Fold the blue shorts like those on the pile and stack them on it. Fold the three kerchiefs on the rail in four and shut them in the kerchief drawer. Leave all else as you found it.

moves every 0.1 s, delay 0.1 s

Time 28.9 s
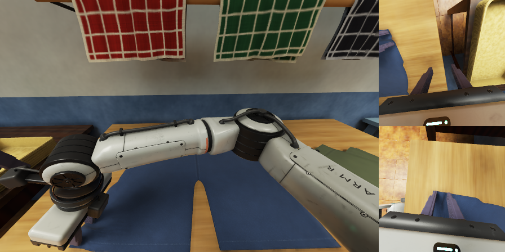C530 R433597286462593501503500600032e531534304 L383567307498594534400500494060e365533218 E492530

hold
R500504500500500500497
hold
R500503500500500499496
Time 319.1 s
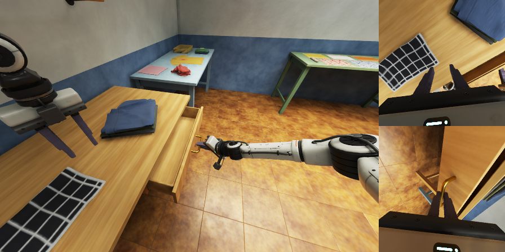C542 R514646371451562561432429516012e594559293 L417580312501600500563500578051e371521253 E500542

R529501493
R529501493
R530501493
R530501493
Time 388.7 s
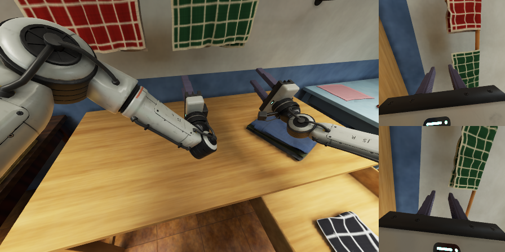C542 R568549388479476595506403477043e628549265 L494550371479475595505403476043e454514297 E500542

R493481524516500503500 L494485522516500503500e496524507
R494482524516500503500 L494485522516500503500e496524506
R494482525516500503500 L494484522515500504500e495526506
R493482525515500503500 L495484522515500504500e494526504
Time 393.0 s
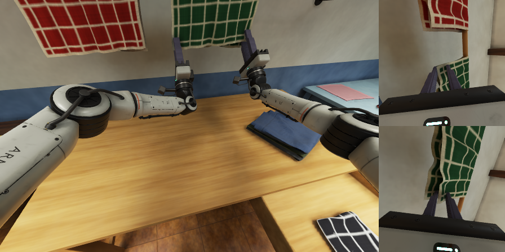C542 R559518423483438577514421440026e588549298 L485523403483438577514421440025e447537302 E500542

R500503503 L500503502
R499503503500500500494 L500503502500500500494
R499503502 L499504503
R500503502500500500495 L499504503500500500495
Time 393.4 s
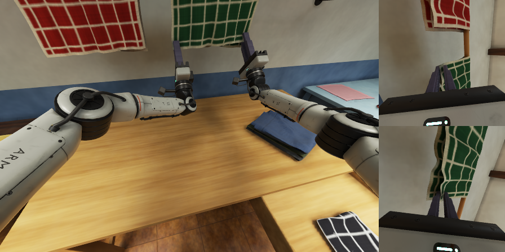C542 R558520424482438577513421440013e586550299 L485524404483438577514421440013e448538302 E500542

R500503503 L500503502
R499503503500500500495 L500503502500500500495
R499503502 L499502502
L500502502
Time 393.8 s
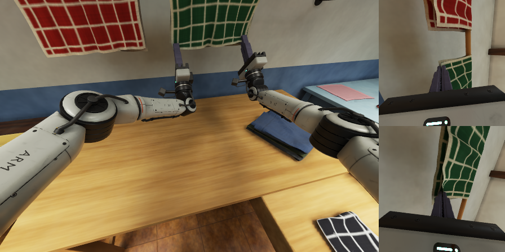C542 R558521425482438577513421440002e583550300 L484526405483438576514422439002e449540302 E500542

R500501500
hold
hold
hold
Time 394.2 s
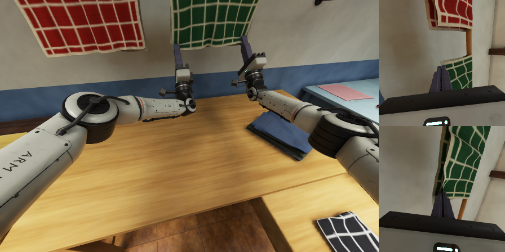C542 R558522425482438577513421440002e582550300 L485526406483438577514422440002e450541302 E500542

hold
hold
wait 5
R503497495498500500500 L500496495498500500500
R505494489496500500500 L501491489496500500500
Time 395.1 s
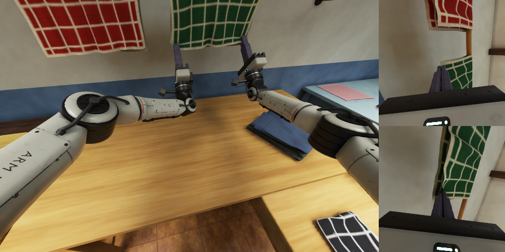C542 R558522425482438577513421440002e582550300 L484526406483438577514422440002e450541302 E500542

R507489481494500499500 L502484483494500499500
R508487476493500498500 L502480479493500498500e480469499
R508484474492499498500 L502478478492500498500e481468497
R506482475492499498500 L502477478492500498500e482470495
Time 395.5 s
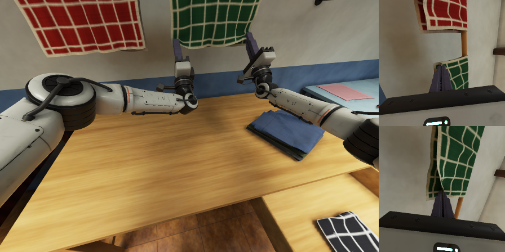C542 R561518418483446582512416447002e600549293 L485520399482445582512416447002e441530302 E500542

R505481477492499498500 L502477479492500498500e485473494
R504481478492500498500 L502477480492500499500e487474493
R504480480492500498500 L502476481492500498500
R504479482492500498500 L502475482492500498500
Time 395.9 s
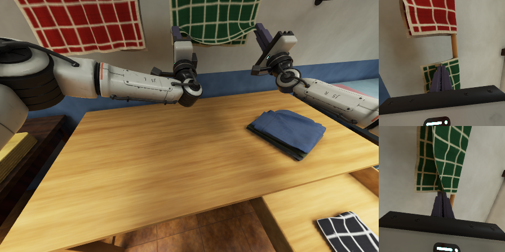C542 R564509407481457588510410458002e614543283 L486510389481457588510410458002e434517299 E500542

R504477483491500498500 L503475484492500498500
R503476484491500498500 L502473485492500498500
R502475485491500498500e508463483 L502473485491500498500
R502474487491500499500e505458481 L502473486491500498500
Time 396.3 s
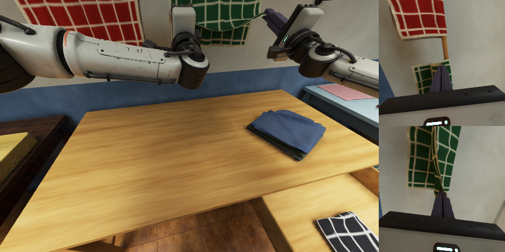C542 R566499400479468593507405469002e621530275 L487499382480468593507405469002e431508296 E500542

R502473487491500499500e501458482 L502473487492499498500
R503472487491500498500 L502473487492500498500
R502473487491500498500 L503474486492500499500
R501472485491500499500 L502474485492500499500e503480488
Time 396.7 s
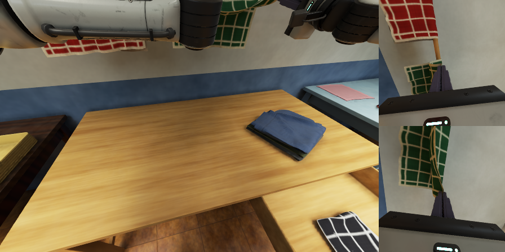C542 R567488394478481596504402481002e622513267 L488487376479481596504402482002e430500291 E500542

R501473484490500499500e490459476 L502475484491500498500
R503474483490500498500e490464477 L502475482490500498500
R503475482490500498500e490471480 L502476483490500498500
R502477483489501498500e492481487 L502477483490500497500
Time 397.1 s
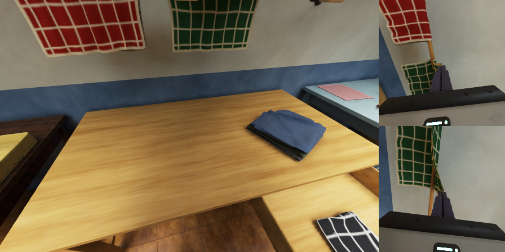C542 R568476387478495597501400495002e619496257 L489476369479495598502400495002e432492286 E500542

R501478482489500498500e495491496 L502478482489500497500
R500478480488499498500e496497501 L502478480489500498500
R501482476487500497500e495496503 L501480477488499498500
R501486473486500497500 L501484474487499497500
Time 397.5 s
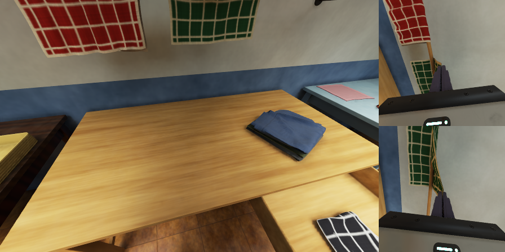C542 R569465379478511597498401511002e616491254 L490466361479512597498401512002e436485281 E500542

R500490470486500497500e491490499 L502490470486500497500
R500495467485500497500e491491499 L501496467486500497500
R499500467484500497500e491491501 L499499467485500497500e509485482
R498502467484500497500e489490502 L497501467485500497500e506483478
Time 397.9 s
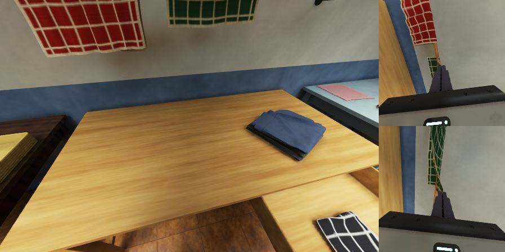C542 R569461366479533592493405532002e613487254 L491461348480533592493406532002e442479275 E500542

R494508470484500497500e486488501 L493507470484500497500e501486480
R490514474484500496500 L490514474484500497500e496490485
R488521479484500496500 L487521479484499496500e489493491
R488527482485500497500 L487526482485499497500e484496494
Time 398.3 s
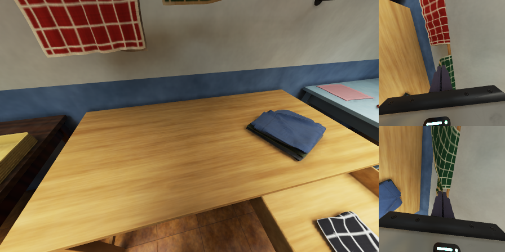C542 R567464352481554582488416553002e608482254 L489464335482554582489416553002e442473267 E500542

R490525486488500498500 L489525486488500498500e484497495
R492520491491500498500 L492519491491500498500e487498495
R495512496495500499500 L495511496e493499497
hold
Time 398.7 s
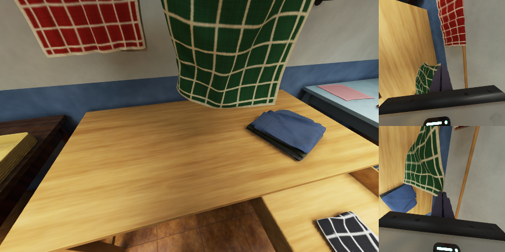C542 R562474346484569571485427567002e605481255 L484474328484569571485427567002e436471264 E500542

hold
hold
hold
L500500500499500500500
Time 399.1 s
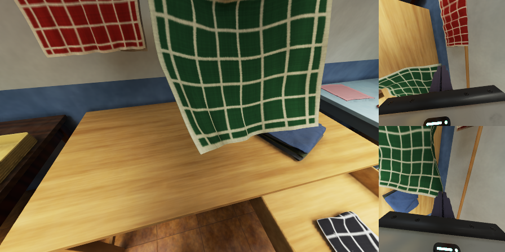C542 R562475345484570570485428568002e605481255 L484475328484569570485428568002e435471264 E500542

hold
hold
hold
hold
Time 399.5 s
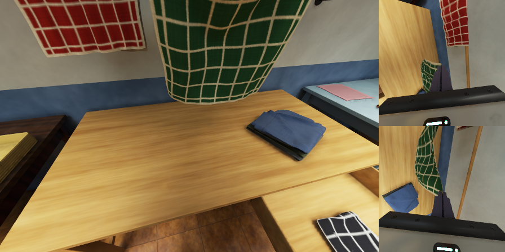C542 R562475346484570570485428568002e605481255 L484475328484570570485429568002e435471264 E500542

hold
hold
hold
hold
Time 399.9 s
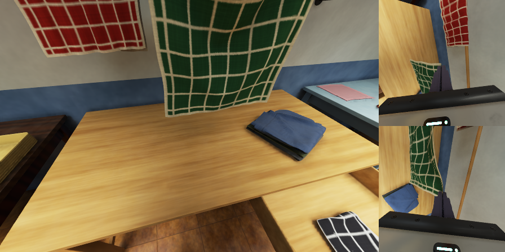C542 R562475346484570570485428568002e605481255 L484475328484570570485429568002e435471264 E500542

hold
hold
hold
hold
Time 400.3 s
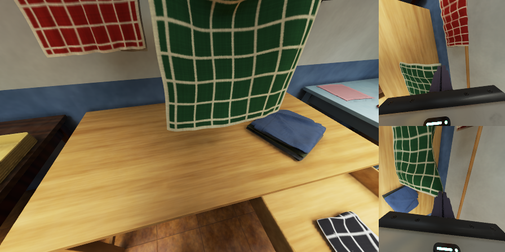C542 R562475346484570570485428568002e605481255 L484475328484570570485429568002e436471264 E500542

hold
hold
hold
hold
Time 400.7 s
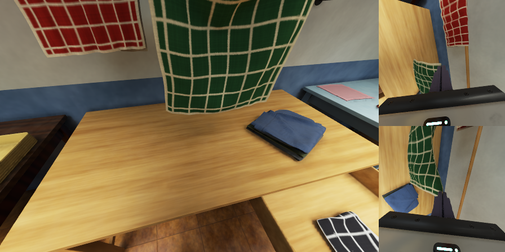C542 R562475346484570570485428568002e605481255 L484475328484570570485429568002e435471264 E500542

hold
hold
hold
hold
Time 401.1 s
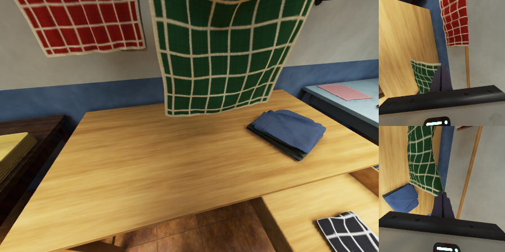C542 R562475346484570570485428568002e605481255 L484475328484570570485428568002e435471264 E500542

hold
hold
hold
hold
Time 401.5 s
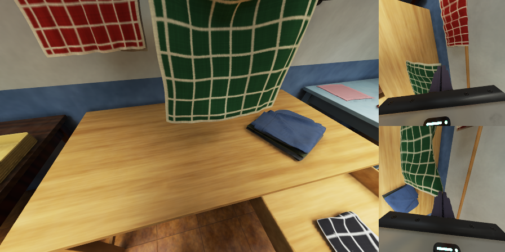C542 R562475346484570570485428568002e605481255 L484475328484570570485428568002e435471264 E500542

hold
hold
hold
hold
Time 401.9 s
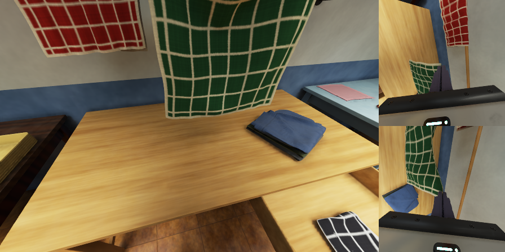C542 R562475346484570570485428568002e605481255 L484475328484570570485428568002e435471264 E500542

hold
hold
hold
hold
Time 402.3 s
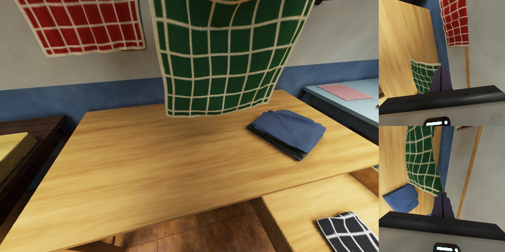C542 R562475346484570570485428568002e605481255 L484475328484570570485428568002e435471264 E500542

hold
hold
hold
hold
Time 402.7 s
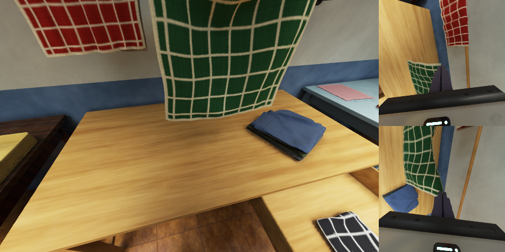C542 R562475346484570570485428568002e605481255 L484475328484570570485428568002e435471264 E500542

hold
hold
hold
hold
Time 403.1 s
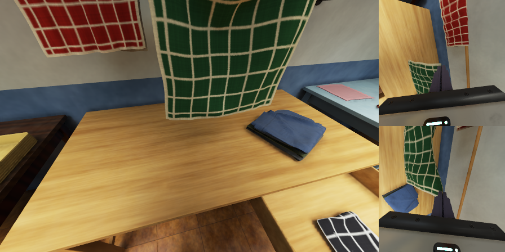C542 R562475346484570570485428568002e605481255 L484475328484570570485428568002e435471264 E500542

hold
hold
hold
R496504498498500500500 L495504497499500500500e492498496
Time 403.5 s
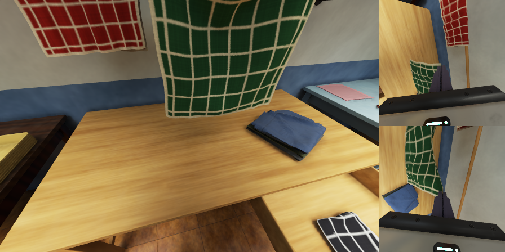C542 R562475346484570570485428568002e605481255 L484475328484570570485428568002e435471264 E500542

R491509495496500499500 L490508495497500499500e485497494
R486514492495500498500 L483513492495500498500e480501497
R483517491494500498500 L480518490493500498500e476502496
R482520491493500499500 L479521490492500499500e476502494
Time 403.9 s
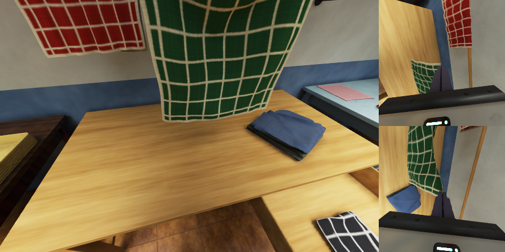C542 R559479344485573567484431571002e604480256 L480479326485573567484431571002e430471262 E500542

R483521490492500499500 L480521489492500499500e477504497
R484522490492500499500 L482522489492500498500
R484523490492500499500 L483523490492500498500
R485525490492500498500 L484524490492500498500e480507500
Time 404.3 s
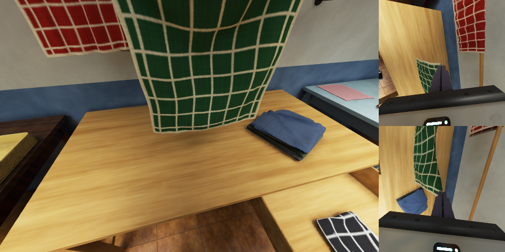C542 R551488339487580559483440578002e602480257 L471488321487580559483440578002e419473261 E500542

R487525491492500498500 L485525490492499499500e481504494
R489526492493500499500 L487526491492499499500e482505496
R490527492493500499500 L489527491493500498500e482509500
R490528492494500499500 L490528492494500498500e482511502
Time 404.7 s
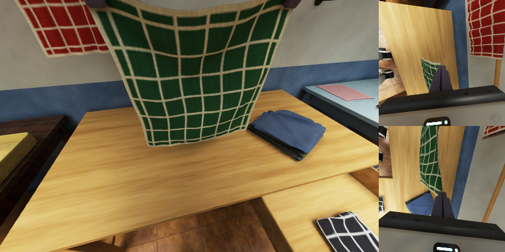C542 R546499335489586550481449584002e601480259 L465499317489586550481449584002e410476260 E500542

R490528492495500499500 L491528492494500499500
R492527492495500499500 L492528492494500499500
R494528492494499499500e503504503 L493528492495500499500
R494529492494499499500e503504502 L494528492495500499500
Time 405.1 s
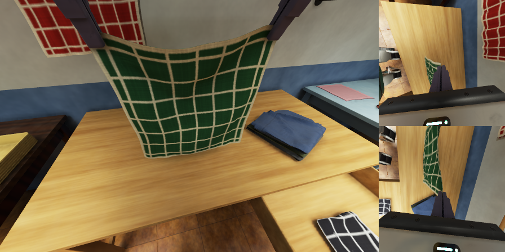C542 R541511332491590543481456588002e602482261 L461511313491590542480457588002e402481261 E500542

R495529492495500499500 L495528493495500499500
R497529494495500499500 L497529494494500499500
R498529495495500499500 L499529495495500499500e492509503
R499529496 L500529496e492508501
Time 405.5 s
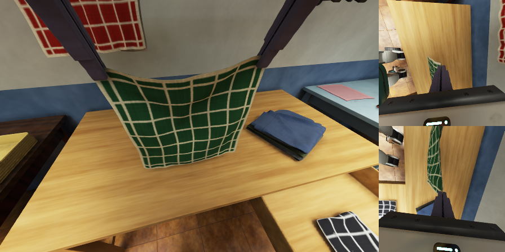C542 R539524328492593535479464591002e603484263 L459524310492593535479464591002e397486262 E500542

R500528496 L500528496499500500500e493508502
R501523497 L500523497
R501516499 L500516498
R500508499 L501508499
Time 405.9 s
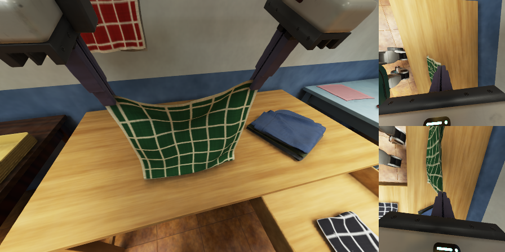C542 R539536327493594533479466592002e606487264 L458536308492594533479466592002e394489263 E500542

hold
R500500500
hold
hold
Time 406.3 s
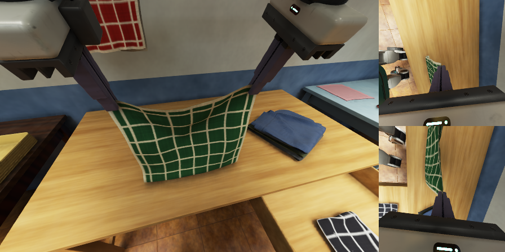C542 R539538327493594533479466592002e607488265 L459538308492594533479466592002e394490264 E500542

hold
hold
hold
hold
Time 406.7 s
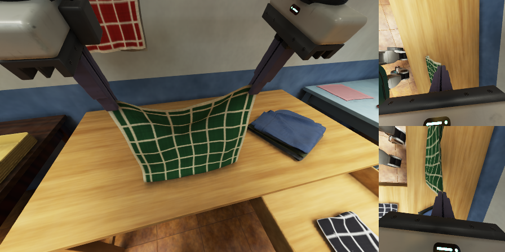C542 R539538327493594533479466592002e607488265 L459538308492594533479466592002e394490264 E500542

hold
hold
hold
hold
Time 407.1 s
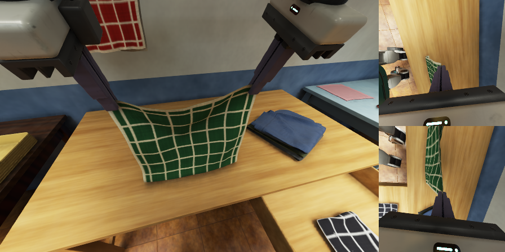C542 R539538327493594533479466592002e607488265 L459538308492594533479466592002e394490264 E500542

hold
R499500505 L499500506
R498500512e495498504 L497501512
R496502519501500500500e492498507 L495502519501500500500
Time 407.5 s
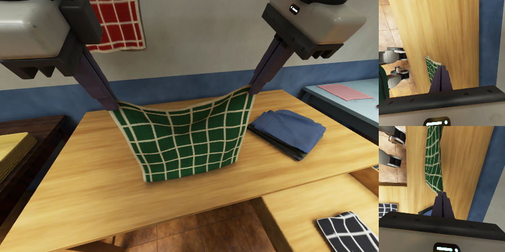C542 R539538328493594533480466592002e606488265 L458538309492594533479466592002e394490264 E500542

R495503524e491500510 L495502524
R495503526502500501500e490502512 L495503526502500500500
R495504526e490502512 L495505526
R495505525 L495505526
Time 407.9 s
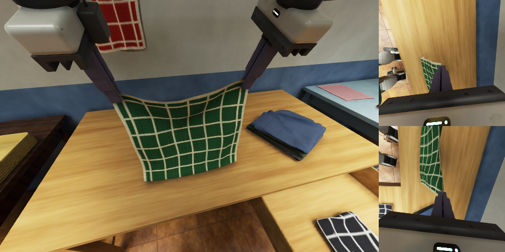C542 R537539337492594534480465591002e602488269 L456539319492594534479465591002e394492267 E500542

R495506525502500500500 L494506525502500500500
R495508525503500500500 L495508525503500501500
R495509524503500501500 L495510524503500501500
R496513523503500501500 L495513523503500500500e500505504
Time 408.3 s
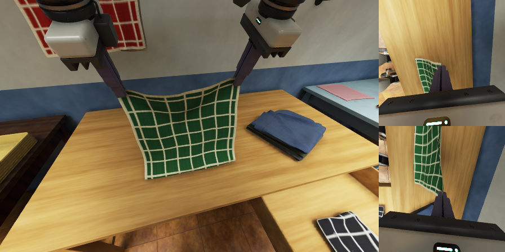C542 R535542348492593537480463590002e597490275 L454542330492593537480463590002e395495270 E500542

R496516521503500501500 L496515521503500500500
R496517519503500500500e495505508 L496517519503500501500
R496518518503500500500e495505508 L496519518503501501500
R496519518503500501500e497507508 L496520517503501500500
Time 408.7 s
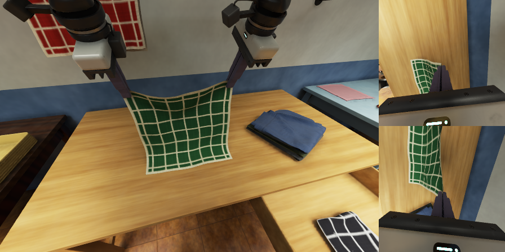C542 R533548357491591540480459589002e594493280 L452548339491591540480459589002e395498273 E500542

R496520517503500501500 L497519517503500500500
R496519518503500501500 L497519518503500501500
R496519518503500501500 L496519518503500501500
R496519519504500501500 L496519519504500500500
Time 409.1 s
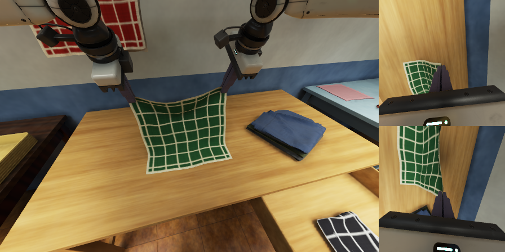C542 R531557365490589544481455587002e593496284 L450557347490589544481455587002e394502275 E500542

R496518519504500500500 L496518519504500500500
R496518519504500500500 L496518519504500501500
R496518518504500501500e494508507 L496518519504500501500
R497518518504500501500e494508507 L496518518504500501500
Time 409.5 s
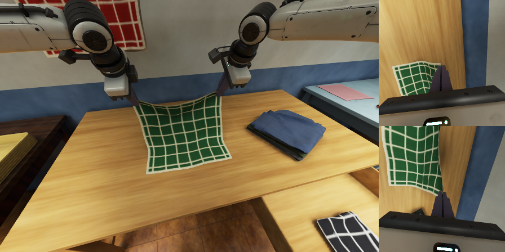C542 R529565374489587549481450585002e590501288 L448565355489587549481450585002e395506278 E500542

R496518519504500501500e494510508 L496518518504500500500
R496518519504500501500e493511509 L496518519504500500500
R497518519504500501500e493511508 L496518519504500501500
R496518519504500501500 L497517519505500501500
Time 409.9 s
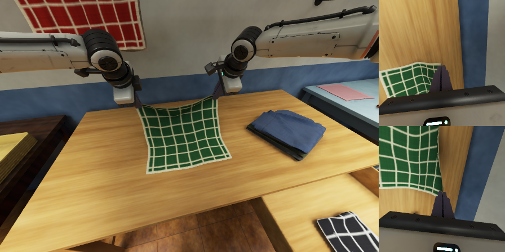C542 R527573382488584553482445582002e587505292 L446573364488584553482445582002e395510281 E500542

R496517519505500501500 L496518519505500501500e504507506
R496518519506500501500 L496518519505500501500
R496517518505500501500 L497516518505500501500
R497513515504500501500 L497514515504500501500
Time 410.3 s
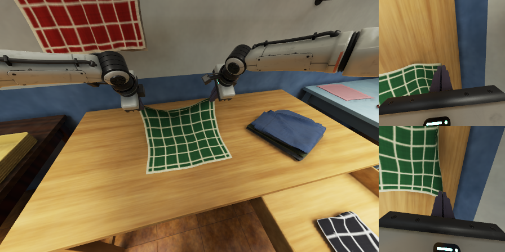C542 R525581390487580559482440578002e583511296 L444581372487580559483440578002e397514284 E500542

R497509511503500501500 L498510511503500501500
R499505505 L499505505502500500500
R500501502501500500500
R500500500501500500500
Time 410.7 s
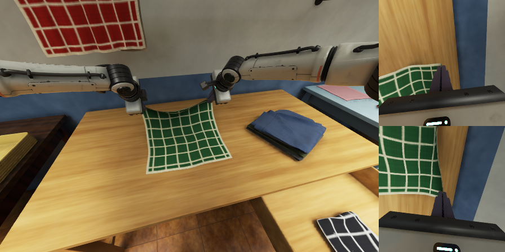C542 R524586395486577562483436575002e581515298 L444586377486577562483436575002e398517286 E500542

hold
hold
hold
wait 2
R502498496 L500498496
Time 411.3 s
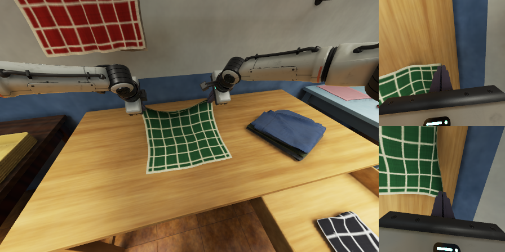C542 R524586395486577563483436575002e581515298 L443586377486577562483436575002e398517286 E500542

R504496491 L502496491
R506494485 L504493486501500500500
R507493481 L505493481
R508495478 L505496478
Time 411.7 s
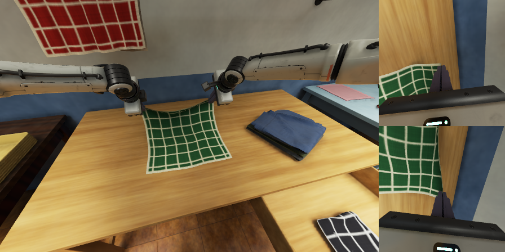C542 R526584391486576563483436575002e585512296 L444584373486577563483436575002e397516285 E500542

R507498478500500500500e519496490 L505498478501500501500
R507500478501500500500e519499491 L506499479e497494496
R506500478 L506501478e498494496
R506500478501500500500 L506501478501500500500
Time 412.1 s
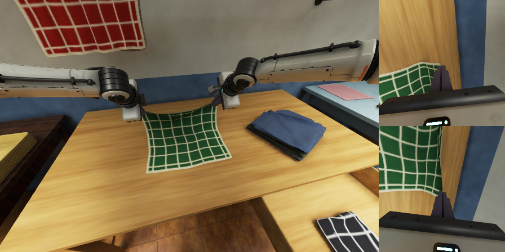C542 R529583382486576563483435574002e593510291 L447583364486576564484434574002e394514282 E500542

R506501478502500500500 L506501478502500500500
R506502478 L507502478
R507503479501500501500 L507503478501500501500
R507506479501500501500 L506506479501500501500
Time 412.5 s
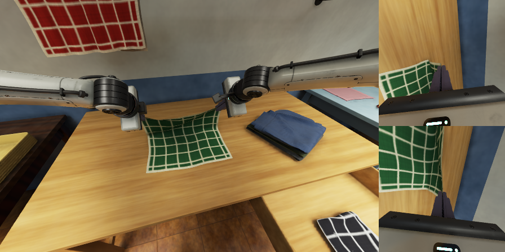C542 R532583372485574565483433572002e600508287 L450583354486574565484433572002e393513281 E500542

R506509480501500500500 L506509480501500500500
R505511481501500500500e509502494 L506511481501500500500
R505513481501500500500 L505512482
R505514482501500500500e512513496 L505514482501500501500e506502506
